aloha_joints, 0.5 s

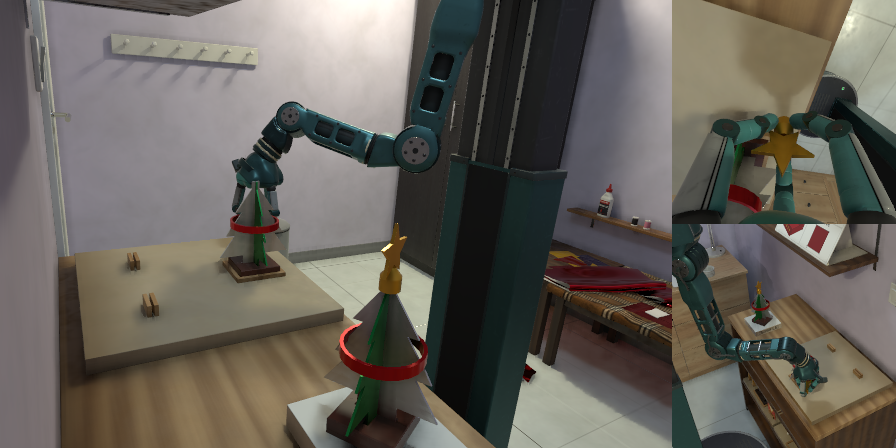R joints 46 2 103 18 -70 151, 356 -243 83, -2 1 -100, -95 31 2, 17, tips 0 -17 151, 14 8 151, -15 8 151. Torso joints 788. Base. Camera 760 683 402, -52 -80 -29, -85 53 7
[0.803, 0.035, 1.791, 0.313, -1.228, 2.642, 0.11, 0.000, -0.017, 0.151, 0.014, 0.008, 0.151, -0.015, 0.008, 0.151, 0.788, 0.000, 0.000, 0.000]

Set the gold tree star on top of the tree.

[0.806, 0.038, 1.796, 0.342, -1.264, 2.600, 0.02, 0.000, -0.003, 0.145, -0.004, -0.002, 0.140, 0.004, -0.002, 0.140, 0.788, 0.000, 0.000, 0.000]
